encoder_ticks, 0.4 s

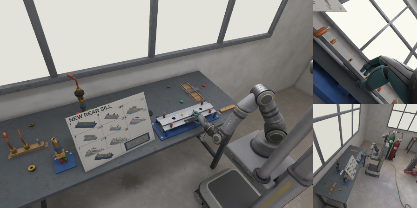R joints -43 29 23 132 -118 87 157, 393 281 76, 77 0 -64, 64 0 77, 24, tips 13 21 105, 20 57 105, 5 57 105. Torso joints 455. Base. Camera -214 943 960, 63 -39 -67, -48 -88 7
1561,2384,2311,3545,710,3042,3829,24,13,21,105,20,57,105,5,57,105,455,0,0,2048

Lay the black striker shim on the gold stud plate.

1564,2364,2315,3549,717,3032,3817,23,13,21,105,20,57,105,5,56,105,455,0,0,2048
